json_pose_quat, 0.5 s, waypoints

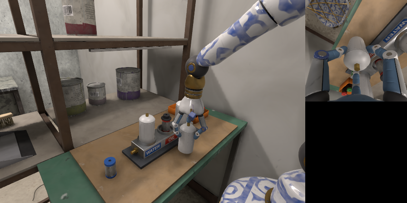R 417 -36 114, 0 1 -100, 100 4 0, 52, tips 0 -32 146, 30 18 146, -30 18 146. Base. Camera 151 445 460, 64 -67 -38, -72 -70 3
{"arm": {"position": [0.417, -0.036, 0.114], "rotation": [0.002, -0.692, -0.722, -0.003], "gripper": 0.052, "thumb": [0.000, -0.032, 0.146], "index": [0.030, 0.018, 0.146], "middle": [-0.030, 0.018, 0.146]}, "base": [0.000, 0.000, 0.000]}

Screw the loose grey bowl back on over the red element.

{"arm": {"position": [0.443, -0.038, 0.175], "rotation": [0.000, -0.249, -0.968, -0.004], "gripper": 0.037, "thumb": [0.000, -0.002, 0.132], "index": [-0.008, -0.004, 0.124], "middle": [0.007, -0.004, 0.124]}}
